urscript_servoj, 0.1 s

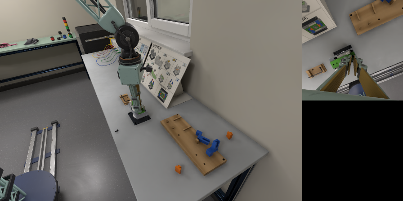R joints 14 54 90 0 36 18, 867 -206 96, 0 0 -100, -53 -85 0, 8. Torso joints 167. Base. Camera 696 -780 557, 32 75 -58, 89 -45 -8
servoj([0.2422, 0.9443, 1.5742, 0.0024, 0.6283, 0.3187])
rq_move(243)
set_torso([0.167])
set_base([0.000, 0.000, 0.0000])

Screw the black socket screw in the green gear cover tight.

servoj([0.2435, 0.9452, 1.5715, 0.0025, 0.6301, 0.3087])
rq_move(228)
set_base([0.000, 0.000, 0.0005])
